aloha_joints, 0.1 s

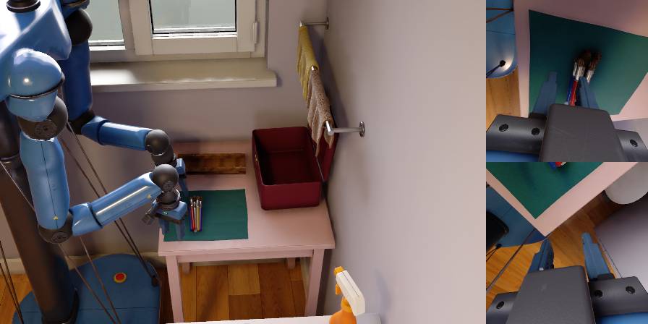R joints -19 -12 122 -1 -108 -43, 345 -130 92, 3 -1 -100, 88 -47 3, 43. L joints -33 -14 118 -7 -91 123, 357 69 67, 25 -1 -97, 97 1 25, 30. Torso joints 672. Base. Camera 495 -1392 1468, 4 75 -66, 100 -5 0
[-0.579, -0.245, 2.054, -0.129, -1.596, 2.140, 0.31, -0.326, -0.209, 2.124, -0.017, -1.890, -0.759, 0.46, 0.672, 0.000, 0.000, 0.000]

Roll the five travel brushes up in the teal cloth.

[-0.534, -0.257, 2.068, -0.097, -1.638, 2.094, 0.33, -0.419, -0.219, 2.097, -0.019, -1.845, -0.814, 0.43, 0.672, 0.000, 0.000, 0.000]
